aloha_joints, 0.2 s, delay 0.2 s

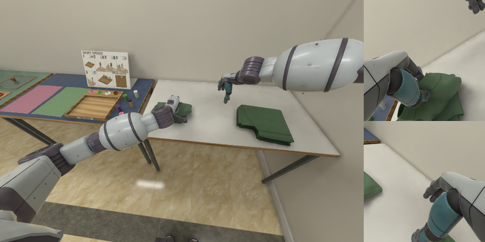R joints 128 45 -122 102 -125 42 -112, 818 -177 213, 9 2 -100, 98 18 9, 90, tips 21 3 153, 30 113 155, 6 113 155. L joints 62 42 -60 116 -4 -69 70, 747 106 123, 45 -2 -89, -89 0 -45, 0, tips 21 -51 152, 31 -70 155, 6 -68 154. Torso joints 483. Base. Camera 191 8 663, 65 7 -76, 11 -99 0
[1.081, 0.726, -1.049, 2.031, -0.062, -1.199, 1.223, 0.00, 0.021, -0.051, 0.152, 0.031, -0.070, 0.155, 0.006, -0.068, 0.154, 2.242, 0.780, -2.133, 1.779, -2.181, 0.734, -1.954, 0.76, 0.021, 0.003, 0.153, 0.030, 0.113, 0.155, 0.006, 0.113, 0.155, 0.483, 0.000, 0.000, 0.000]

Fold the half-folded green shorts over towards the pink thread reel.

[0.947, 0.727, -1.079, 2.027, -0.449, -1.121, 1.380, 0.00, 0.025, -0.071, 0.144, 0.029, -0.052, 0.148, 0.006, -0.060, 0.151, 2.244, 0.779, -2.133, 1.779, -2.181, 0.735, -1.954, 0.75, 0.022, 0.003, 0.153, 0.030, 0.113, 0.155, 0.006, 0.113, 0.155, 0.482, 0.000, 0.000, 0.000]
